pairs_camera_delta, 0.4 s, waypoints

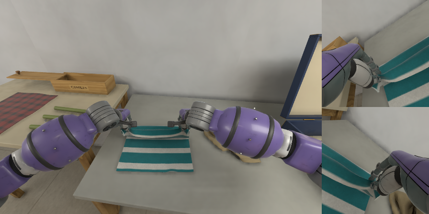R 96 94 582, 0 72 70, 0 -70 72, 0, tips 16 45 122, 25 56 125, 4 57 125, -13 51 122. L -146 94 582, 0 72 70, 0 70 -72, 0, tips 16 -43 123, 22 -57 126, 3 -54 125, -12 -48 122. Base. Head 0 36. Camera 533, 0 -81 -59

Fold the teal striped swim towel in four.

R: position x=+0 y=+37 z=-8 rotation rx=-3.6 ry=+0.0 rz=+0.0 thumb thumb_x=+4 thumb_y=+26 thumb_z=-14 index index_x=-5 index_y=-18 index_z=-8 middle middle_x=+1 middle_y=-9 middle_z=-5 ring ring_x=+0 ring_y=+1 ring_z=+0 | L: position x=-1 y=+36 z=-8 rotation rx=-4.1 ry=+0.0 rz=+0.0 thumb thumb_x=+3 thumb_y=-29 thumb_z=-15 index index_x=-3 index_y=+22 index_z=-10 middle middle_x=+1 middle_y=+9 middle_z=-5 ring ring_x=+0 ring_y=+0 ring_z=+0 | base forward=+0 left=+0 turn_left=+0.0 | head pan=+0.0 tilt=+0.1
